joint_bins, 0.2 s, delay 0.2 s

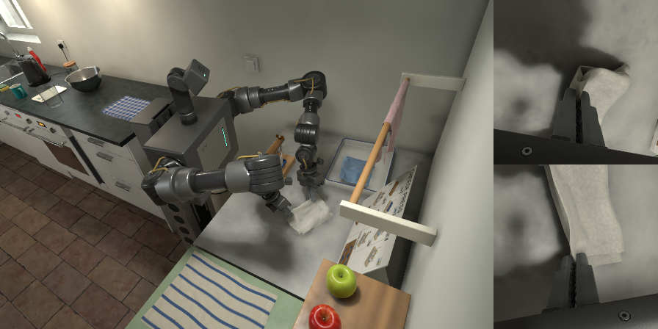R joints 108 -4 -120 130 -64 -30 -18, 428 -28 56, 43 15 -89, 78 -55 28, 4. L joints 100 21 -111 114 -56 -9 58, 496 79 58, 18 -25 -95, 82 -50 29, 3. Torso joints 670. Base. Camera 701 -749 1026, -38 65 -66, 91 39 -14

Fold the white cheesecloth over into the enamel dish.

139 142 138 128 131 147 115 14 138 126 134 119 121 148 127 12 128 128 128 128
